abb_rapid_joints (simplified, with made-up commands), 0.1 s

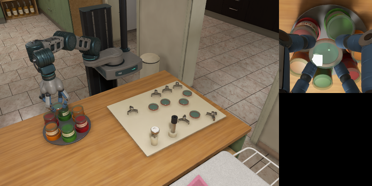R joints 87 -34 54 37 -63 89 -38, 409 -508 127, 0 2 -100, 67 74 1, 52, tips 0 -35 156, 35 0 157, 0 36 157, -35 0 157. Torso joints 581. Base. Camera 1382 -676 847, -67 46 -58, 56 83 0
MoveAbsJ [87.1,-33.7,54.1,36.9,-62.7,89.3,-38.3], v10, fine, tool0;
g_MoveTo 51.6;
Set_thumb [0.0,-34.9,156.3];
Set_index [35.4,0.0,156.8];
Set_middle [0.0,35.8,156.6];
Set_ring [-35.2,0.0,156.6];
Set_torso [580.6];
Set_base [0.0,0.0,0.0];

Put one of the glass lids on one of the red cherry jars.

MoveAbsJ [81.8,-24.2,57.6,32.2,-59.4,89.8,-47.1], v400, fine, tool0;
g_MoveTo 36.7;
Set_thumb [0.0,-22.4,152.1];
Set_index [14.0,0.0,148.3];
Set_middle [0.0,15.4,148.5];
Set_ring [-15.0,0.0,148.9];
Set_base [0.1,0.0,0.0];
